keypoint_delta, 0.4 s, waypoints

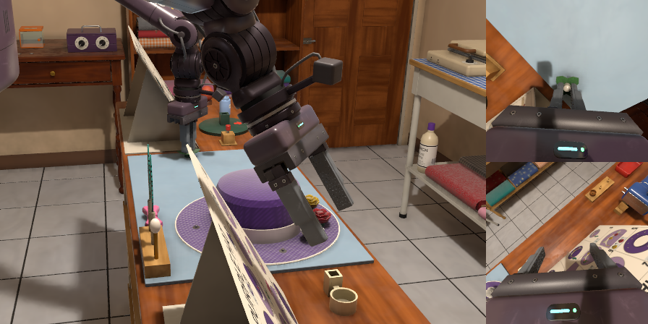R 104 302 622, 51 82 -24, -43 0 -90, 89. L -127 509 1427, 0 100 0, -49 0 -87, 14. Base. Camera 546, 1 36 93, 100 -2 0

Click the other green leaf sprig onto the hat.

R500500500 L524464456505500506497500493 B500500500
